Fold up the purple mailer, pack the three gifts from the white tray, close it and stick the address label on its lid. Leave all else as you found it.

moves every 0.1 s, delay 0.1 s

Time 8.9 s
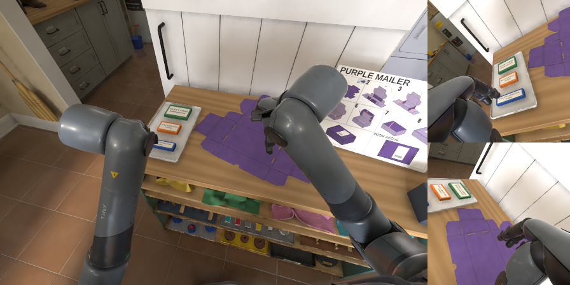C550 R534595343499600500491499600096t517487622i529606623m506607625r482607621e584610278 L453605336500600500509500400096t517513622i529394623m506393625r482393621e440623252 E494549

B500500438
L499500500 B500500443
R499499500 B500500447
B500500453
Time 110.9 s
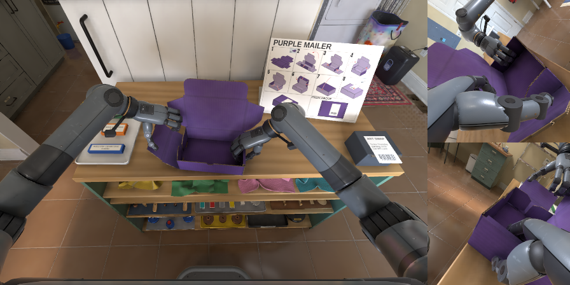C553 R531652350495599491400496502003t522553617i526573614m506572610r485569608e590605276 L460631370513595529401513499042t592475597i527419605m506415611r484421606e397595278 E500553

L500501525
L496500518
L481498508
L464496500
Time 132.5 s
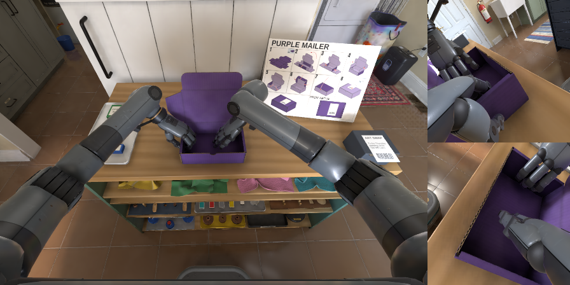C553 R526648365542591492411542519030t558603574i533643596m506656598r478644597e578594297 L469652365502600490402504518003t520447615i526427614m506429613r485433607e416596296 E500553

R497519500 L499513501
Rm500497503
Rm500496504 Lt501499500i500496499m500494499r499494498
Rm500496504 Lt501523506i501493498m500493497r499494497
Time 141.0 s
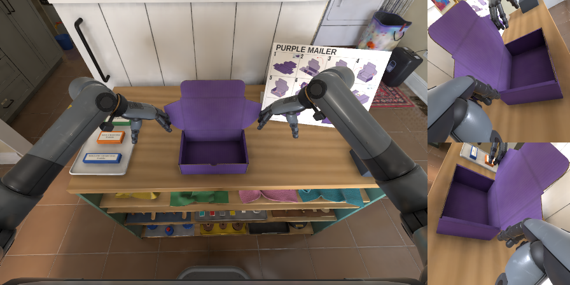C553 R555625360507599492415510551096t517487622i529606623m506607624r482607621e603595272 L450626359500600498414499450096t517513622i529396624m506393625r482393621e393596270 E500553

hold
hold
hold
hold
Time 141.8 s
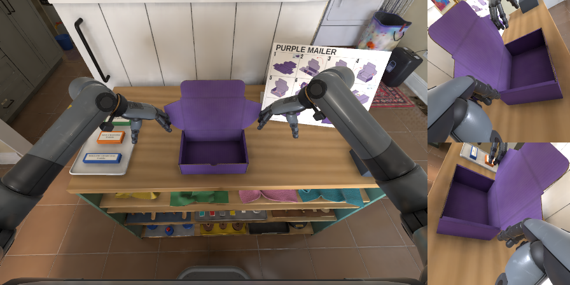C553 R555625360507599492415510551096t517487622i529606623m506607624r482607621e603595273 L450626359500600498414499450096t517513622i529396624m506393625r482393621e393596270 E500553

hold
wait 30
L493501506500496500500t500499501i500499500m500501500r500501500
L484502514500491500500
L477504520500487500500
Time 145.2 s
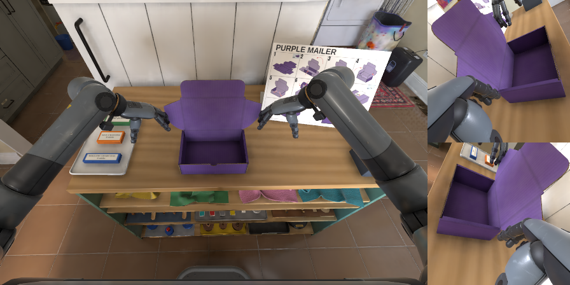C553 R555625360507599492415510551096t517487622i529606623m506607624r482607621e603595273 L448626361500600498416499446096t517513622i529395624m506394625r482394621e393596270 E500553

L474505524500484500500
L472505525501483500500
L471504525501483501500
L471504525501483501500
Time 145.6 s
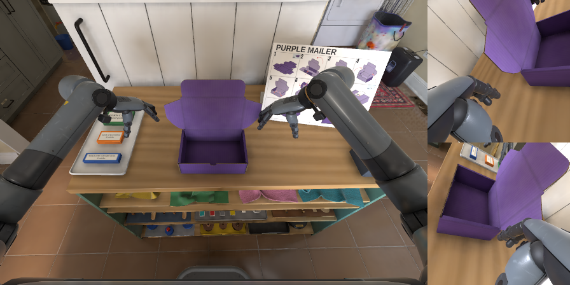C553 R555625360507599492415510551096t517487622i529606623m506607624r482607621e603595273 L436628372500600498431499428096t517512622i529395624m506394625r482394621e394596272 E500553

L472504525501483500500
L472505526501483500500
L471505526501483501500
L471505525501483501500
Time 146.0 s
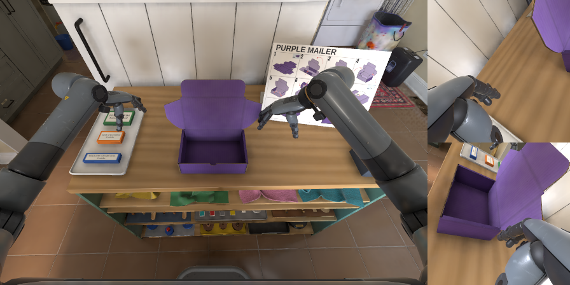C553 R555625360507599492415510551096t517487622i529606623m506607624r482607621e603595273 L424630383501600499452499412096t517512622i529395624m506394625r482394621e396595276 E500553

L472504525501483501500
L472505525501483501500
L472505526501483501500
L472505526501483501500
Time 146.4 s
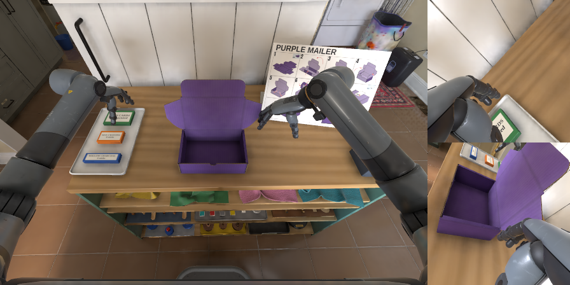C553 R555625360508599492415510551096t517487622i529606623m506607624r482607621e603595273 L411632395500600499476499403096t517512622i529395624m506394625r482394621e399593282 E500553

L473504525501484500500
L477503520501487500500
L484502514501490501500
L492501507
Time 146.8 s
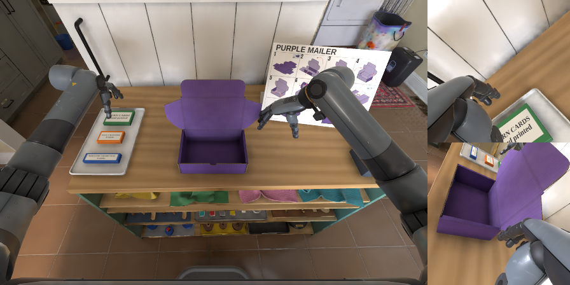C553 R555625360508599492415510551096t517487622i529606623m506607624r482607621e603595272 L401634404501600499497499400096t517512622i529395624m506394625r482394621e404590290 E500553

hold
hold
hold
hold
hold
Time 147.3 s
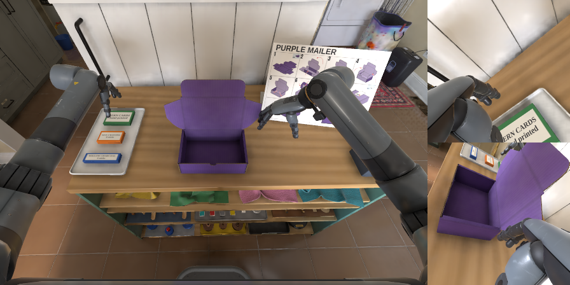C553 R555625360507599492415510551096t517487622i529606623m506607624r482607621e603595273 L400634406500600500500500400096t517512622i529395624m506394625r482394621e406589292 E500553

L500500500
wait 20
L500506500t500498501i500502501m500502500r500502500
L500511501500501500500
L500513501
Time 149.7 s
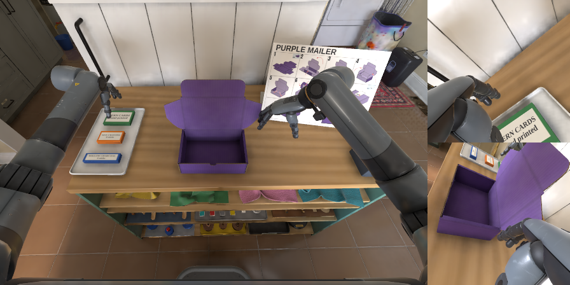C553 R555625360507599492415510551096t517487622i529606623m506607624r482607621e603595273 L400636406500600500500500400096t517511623i529395624m506395625r482395621e406589292 E500553

L500513501500501500500
L500513501500502500500
L500514500
L500518500
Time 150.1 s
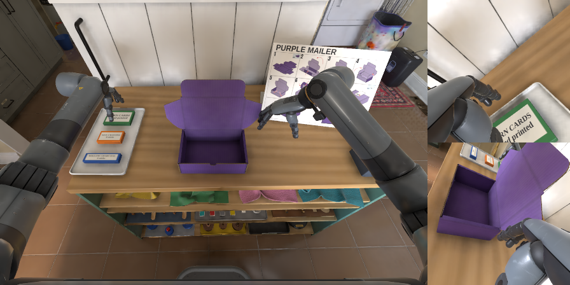C553 R555625360507599492415510551096t517487622i529606623m506607624r482607621e603595273 L400642406500600500497500400096t517510623i529398625m506396625r482396621e408590293 E500553

L500521500
L500518500
L500513500
L501508500
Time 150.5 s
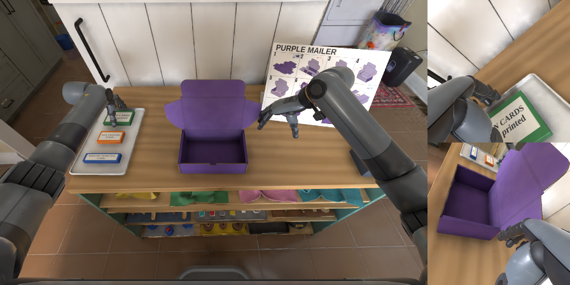C553 R555625360507599492415510551096t517487622i529606623m506607624r482607621e603595273 L400650406500600500497500400096t517510623i529398625m506396624r482396621e410591294 E500553

L501507499
L500507499
hold
hold
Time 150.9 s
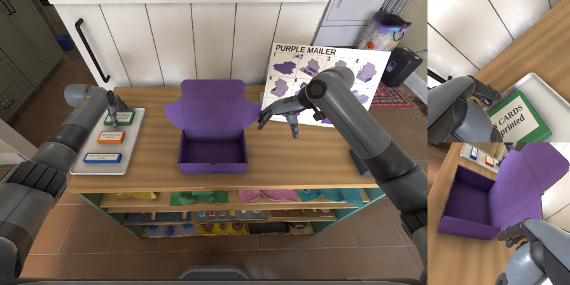C553 R555625361507599493415510551096t517487622i529606623m506607624r482607621e603595273 L400650407500600502497502400096t517510623i529398625m506396624r482396621e411591295 E500553

hold
Lm500499501
hold
Lt500497501i500502500m500504501r500502500
Lt500492501i499508500m500510501r501508500
Lt500488501i499511500m500513501r501511500
Lt500489500m500513501r501511500
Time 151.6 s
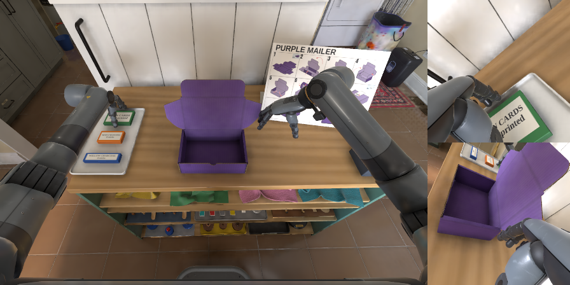C553 R555625360507599493415510551096t517487622i529606623m506607624r482607621e603595273 L400650407499600502497502400091t517507624i528402626m506397624r483399621e411591295 E500553

Lt499500500i500495499m500499500r500503500
Lt500495501i500499501m500497500
Lt500487502i500503501m500499500r500501500
Lt500482501i499510501m500504500
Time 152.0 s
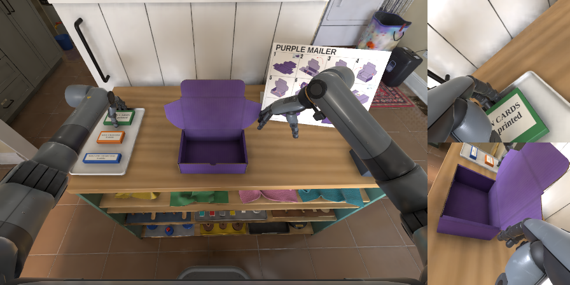C553 R555625360507599492415510551096t517487622i529606623m506607624r482607621e603595273 L400652407500600501497501400081t517501624i528404625m506404625r483406621e411591295 E500553

L500499500m500505500
L500494500r500503500
L500487500t501486500
L500475500r500504500
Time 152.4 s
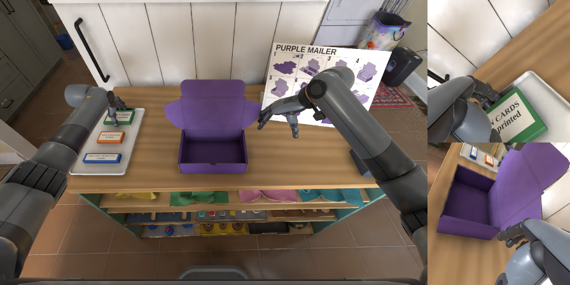C553 R555625360507599492415510551096t517487622i529606623m506607624r482607621e603595272 L400651406500600500497500400075t517497625i528406625m506405625r483406621e411591294 E500553

L500469499
L500478500
L500492500
hold
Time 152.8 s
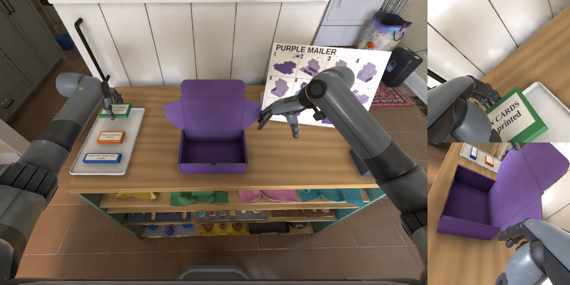C553 R555625360507599492415510551096t517487622i529606623m506607624r482607621e603595273 L400641406500600500497500400075t517497624i528406625m506406625r483406621e408590293 E500553

hold
hold
hold
hold
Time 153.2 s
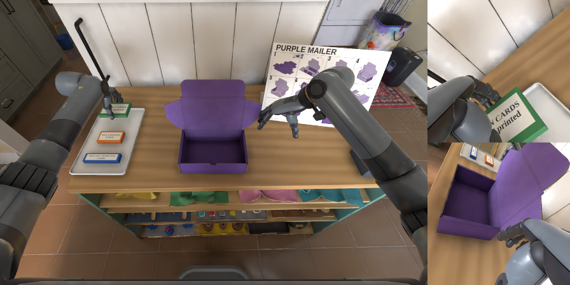C553 R555625360507599492415510551096t517487622i529606623m506607624r482607621e603595273 L400640406500600500497500400075t517497624i528406625m506406625r483406621e408590293 E500553

hold
L509493482500507500500
L518486464500514500500
L521483456500517500500
L523483456500518500500
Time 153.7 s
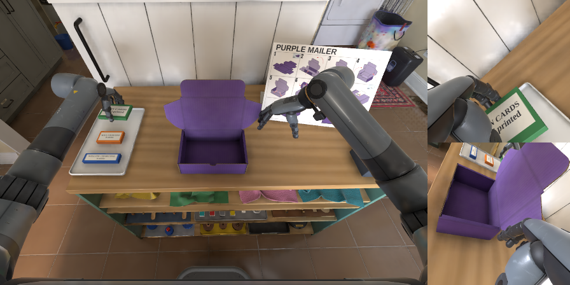C553 R555625360507599492415510551096t517487622i529606623m506607624r482607621e603595272 L403638399499600500487500401075t517497624i528406625m506406625r483406621e402593285 E500553

L524485459499518499500
L525487461499518499500e482499472
L525488463499518499500
L524489464499518500500
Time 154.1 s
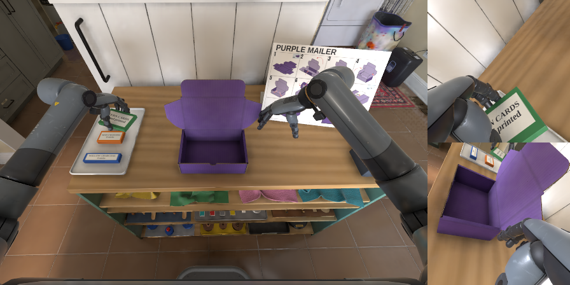C553 R555625360507599492415510551096t517487622i529606623m506607624r482607621e603595273 L413631381499600501462501408075t517497624i528406625m506406625r483406621e393596271 E500553

L524491466499518500500
L524493469499518499500
L524496472499518499500
L524498475499518500500
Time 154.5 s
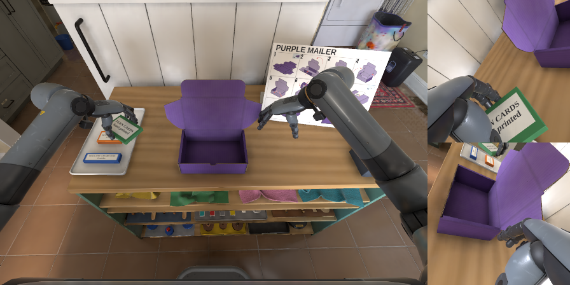C553 R555625360507599492415510551096t517487622i529606623m506607624r482607621e603595273 L423627366499600501438501421075t517497624i528406625m506406625r483406621e389595262 E500553

L525499478499518500500
L528500482499518499500
L530500485499518499500
L532499487499518499500
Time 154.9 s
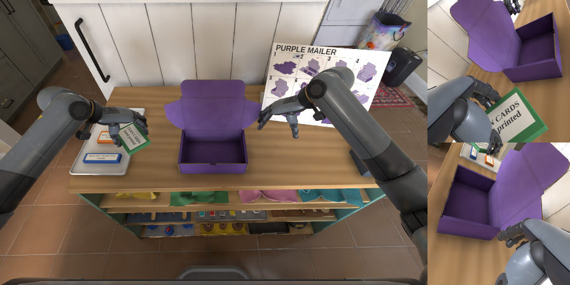C553 R555625360507599492415510551096t517487622i529606623m506607624r482607621e603595273 L434627356500600501420500441075t517497624i528406625m506406625r483406621e388595260 E500553

L535499490499518500500
L539500491500518500500
L543500493500517500500
L546500495500516499500
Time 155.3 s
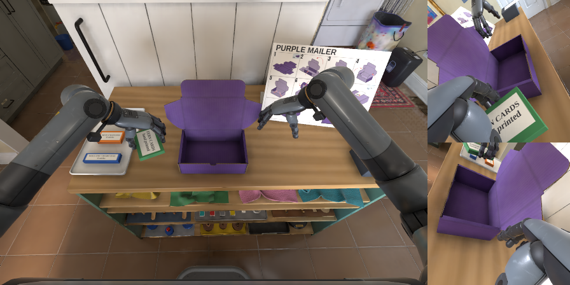C553 R555625360508599492415510551096t517487622i529606623m506607624r482607621e603595273 L450627351500600500406500465075t517497624i528406625m506406625r483406621e390595265 E500553

L548500498500514499500
L549501500500511500500
L550502502500509500500
L549504505500508500500
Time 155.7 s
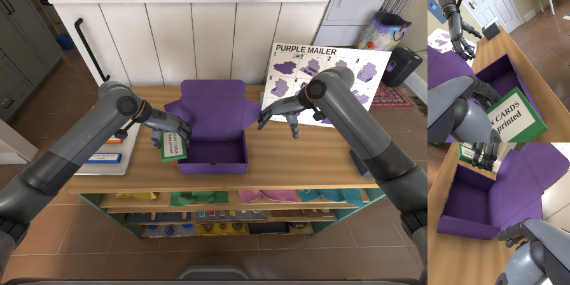C553 R555625360508599492415510551096t517487622i529606623m506607624r482607621e603595273 L471627349500600500401500486075t517497624i528406625m506406625r483406621e398597276 E500553

L549505507500506499500
L547505509500504499500
L540505508
L530504507501501500500
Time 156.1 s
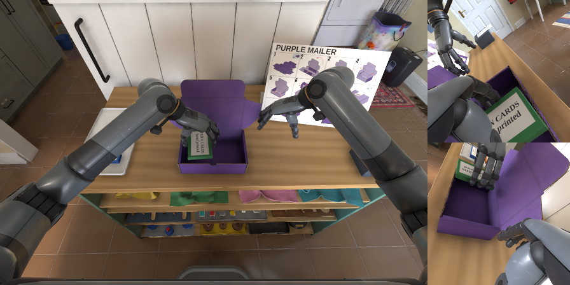C553 R555625360508599492415510551096t517487622i529606623m506607624r482607621e603595273 L492630352500600499400500495075t517497624i528406625m506406625r483406621e411598288 E500553

L516502504
hold
L499499499500500499500
hold
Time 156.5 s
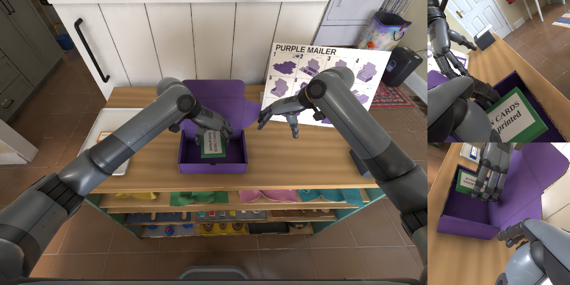C553 R555625360507599492415510551096t517487622i529606623m506607624r482607621e603595273 L500631354499600500400499497075t517497624i528406625m506406625r483406621e417598291 E500553

hold
hold
hold
hold
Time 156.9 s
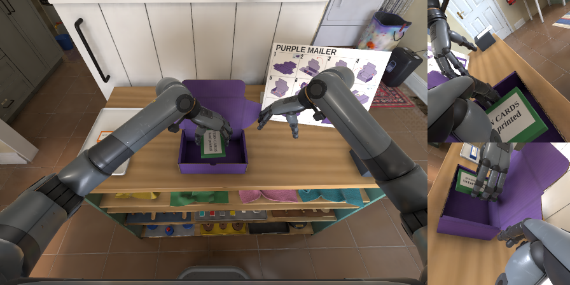C553 R555625360507599492415510551096t517487622i529606623m506607624r482607621e603595273 L500631353500600500400500497075t517497624i528406625m506406625r483406621e417599291 E500553

hold
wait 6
L501511501500501500500
L502524502
L502531503500501500500
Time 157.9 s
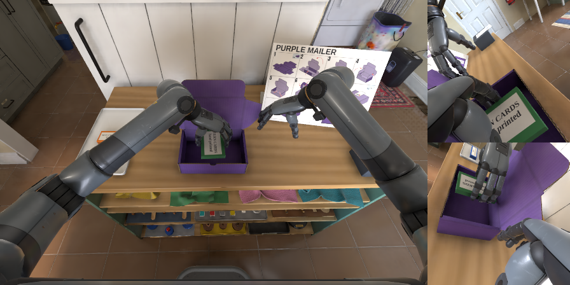C553 R555625360507599492415510551096t517487622i529606623m506607624r482607621e603595273 L501634354500600500400500497075t517497624i528406625m506406625r483406621e417599291 E500553

L502532502
L501528501501501500500
L500522500
L500516499
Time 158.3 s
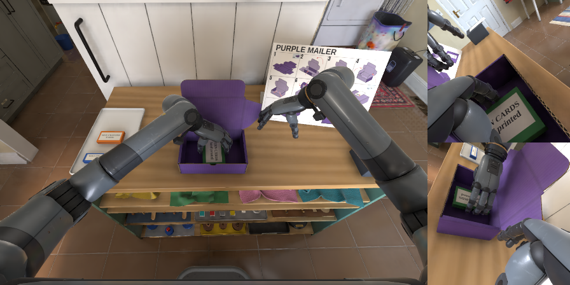C553 R555625360507599492415510551096t517487622i529606623m506607624r482607621e603595272 L501647355500600500400500499075t517497624i528406625m506406625r483406621e420602289 E500553

L500511499
L500506500
L500502500
hold
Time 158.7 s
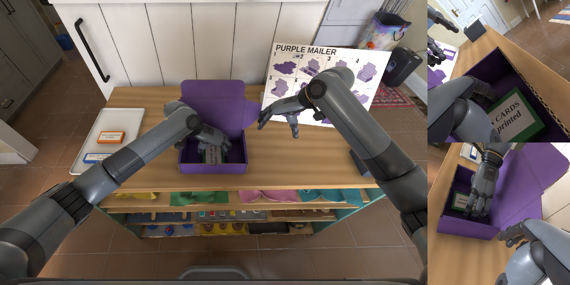C553 R555625360507599492415510551096t517487622i529606623m506607624r482607621e603595273 L501652355500600500400500499075t517497624i528406625m506406625r483406621e421603289 E500553

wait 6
Lt500493500i500504500m500502500r500502500
Lt499500500i500501500m500501500r500501500
Lt500501500i500499500m500499500r500499500
Lt500501500i500498500m500498500r500498500
Lt500501500i500497500m500497500r500497500
Lt500502501i500497501m500496500r500497500
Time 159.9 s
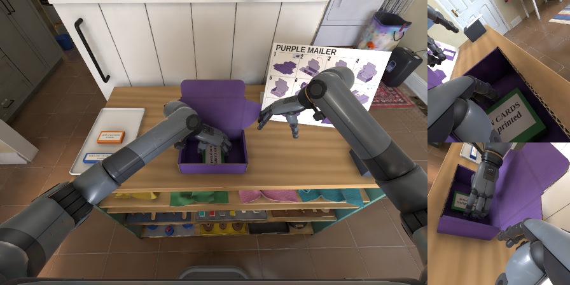C553 R555625360507599492415510551096t517487622i529606623m506607624r482607621e603595273 L501652355500600500400500499079t517500624i528405625m506405625r483405621e421603288 E500553

Lt500506500i500495500m500494500r499493500
Lt500506499
Lt500505499
Li500499500r500499500
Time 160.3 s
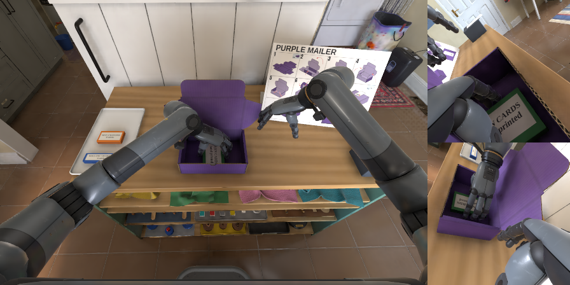C553 R555625360507599492415510551096t517487622i529606623m506607624r482607621e603595273 L501651355500600500400500499089t517505624i528399625m506399625r483399621e421603289 E500553

L500489499
L499468499
L494456499500499500500t500501500
L486456498500498500500
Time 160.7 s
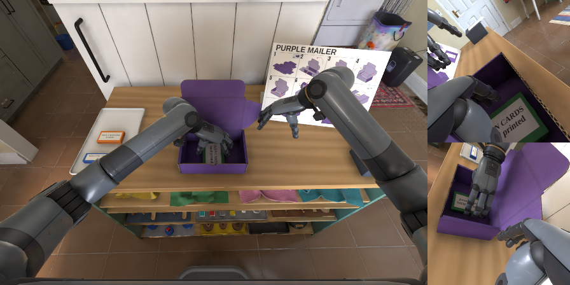C553 R555625360507599492415510551096t517487622i529606623m506607624r482607621e603595273 L501645354500600501400500499093t516508623i528400625m506398625r482398621e419602289 E500553

L475464496499495500500
L462476496499491500500
L453487497500489500500
L450493496500488500500e473501474
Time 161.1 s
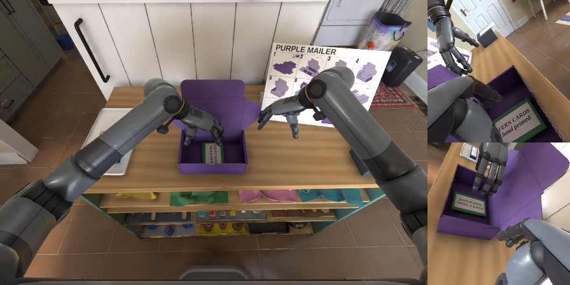C553 R555625360507599492415510551096t517487622i529606623m506607624r482607621e603595273 L490630353500600501400500491093t516509623i528400625m506398625r482398621e410598287 E500553

L450495496499488500500
L451497497499488500500
L455500501499486501500
L460503507500484501500
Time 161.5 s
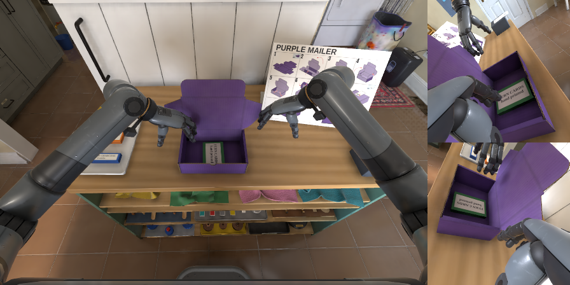C553 R555625360507599492415510551096t517487622i529606623m506607624r482607621e603595273 L469627352501600500404501472093t516509623i528400625m506398625r482398621e398598275 E500553

L464504512500483500500
L465504514500483500500
L465504514500482501500
L466504513500482501500
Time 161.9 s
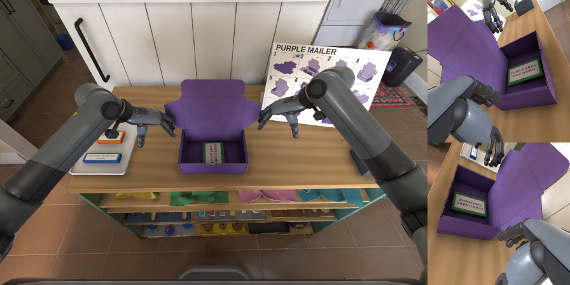C553 R555625360507599492415510551096t517487622i529606623m506607624r482607621e603595273 L452628357500600500414501449093t516509623i528400625m506398625r482398621e393597268 E500553

L466504513500483500500
L465504513500483500500
L465504513500482501500
L466504513500482501500
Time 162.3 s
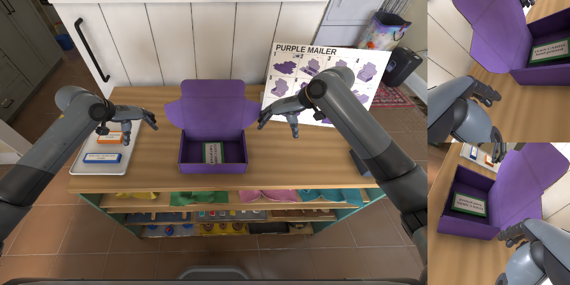C553 R555625360507599492415510551096t517487622i529606623m506607624r482607621e603595273 L437630363500600500431500428093t516509623i528400625m506398625r482398621e391597264 E500553

L465504513501483500500
L465504513501483500500
L466503514500482500500
L466503514500482501500
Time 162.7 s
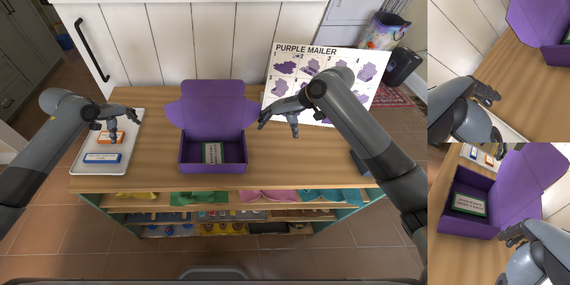C553 R555625360507599492415510551096t517487622i529606623m506607624r482607621e603595273 L421632370500600500452500412093t516509623i528400625m506398625r482398621e390597262 E500553

L466504513500483501500
L466504513501483500500
L469503512501484500500
L476502509500488501500
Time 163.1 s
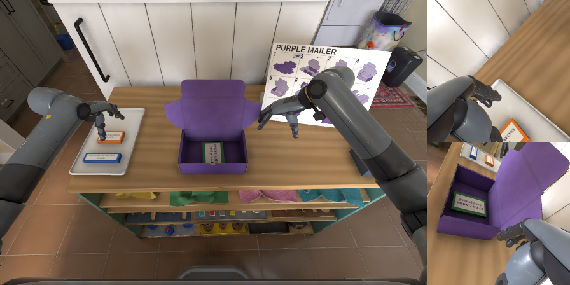C553 R555625360507599492415510551096t517487622i529606623m506607624r482607621e603595273 L406633376501600500478500403093t516509623i528400625m506398625r482398621e391597264 E500553

L486501505500493501500
L495501502
hold
hold
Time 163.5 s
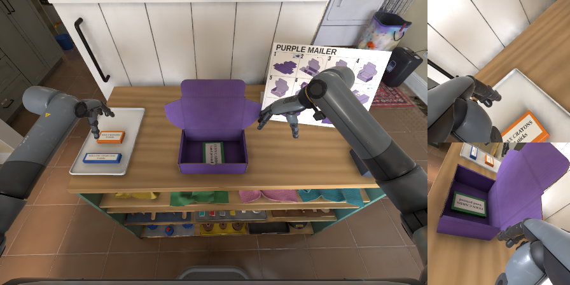C553 R555625360507599492415510551096t517487622i529606623m506607624r482607621e603595273 L399634379500600500490500401093t516509623i528400625m506398625r482398621e392597266 E500553

hold
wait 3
L500500499500499500500
hold
L500500500500500500500
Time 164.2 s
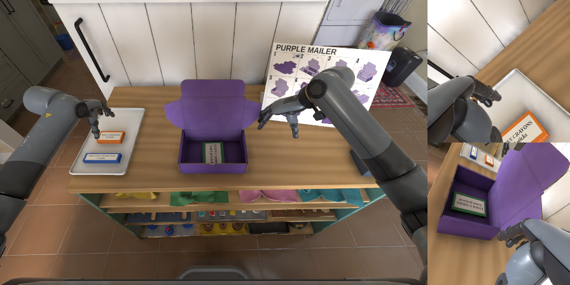C553 R555625360507599492415510551096t517487622i529606623m506607624r482607621e603595273 L399634379500600500490500400093t516509623i528400625m506398625r482398621e392597266 E500553

hold
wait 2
L500505500500499500500t501497501i500501500m500504500r500504500
L500511500500497500500t501491501i499507500m500509500r501510500
L500514500500497500500t500498501i500501500m500500499r500505500
